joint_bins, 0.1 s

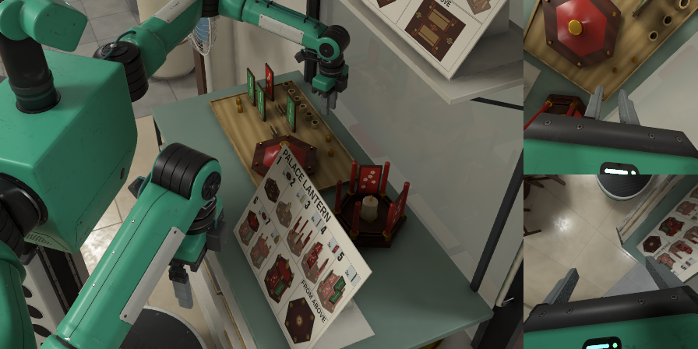R joints 100 47 -66 117 -68 114 -104, 455 -207 1308, 0 0 -100, 0 100 0, 110. L joints 93 86 -102 97 89 -81 -9, 486 599 1034, 1 0 -100, 34 94 0, 25. Torso joints 742. Base. Camera 733 -708 2064, -23 68 -70, 95 31 -2

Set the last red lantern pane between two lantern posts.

128 128 128 128 128 128 128 255 126 138 129 128 128 129 103 58 128 128 128 128
